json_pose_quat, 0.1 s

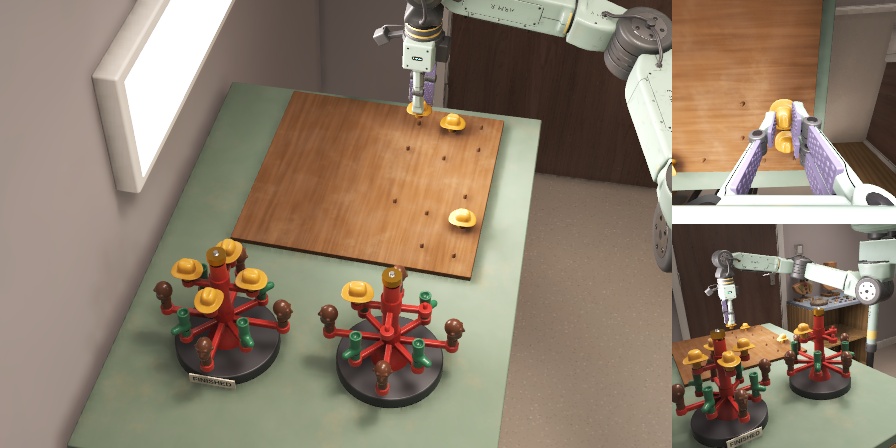R 735 -280 73, 0 0 -100, 10 -100 0, 19. Base. Camera 300 1208 1320, 26 -65 -71, -93 -36 -2
{"arm": {"position": [0.735, -0.280, 0.073], "rotation": [0.001, -0.999, -0.048, 0.000], "gripper": 0.019}, "base": [0.000, 0.000, 0.000]}

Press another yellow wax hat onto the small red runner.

{"arm": {"position": [0.725, -0.238, 0.098], "rotation": [0.001, -1.000, -0.005, 0.000], "gripper": 0.000}}
